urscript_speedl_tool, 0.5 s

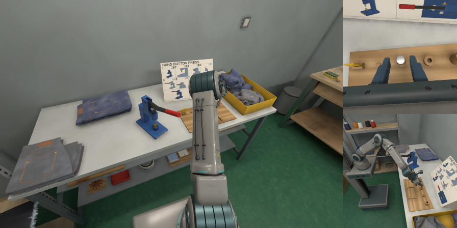R 217 637 810, -22 79 57, 93 0 36, 37. Base. Head -18 43. Camera 745, 0 69 73, 100 0 0

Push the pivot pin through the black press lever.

speedl(in_tool([-0.019, 0.000, 0.062, 0.00, 0.01, 0.00]), a=5)
rq_move(176)
set_base([0.000, 0.000, 0.000])
set_head([0.00, 0.00])
